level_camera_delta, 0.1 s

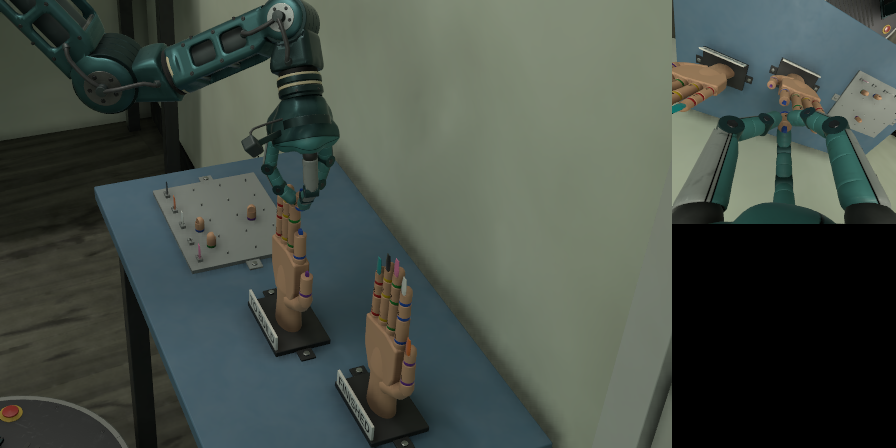R -8 822 1210, 2 100 0, -27 0 96, 9, tips 0 -12 150, 11 7 150, -11 7 151. Base. Camera 1088, 3 58 81, 100 -5 0

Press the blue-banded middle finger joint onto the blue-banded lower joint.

R500517500500498502540t500538469i457475451m543475450 B500500500
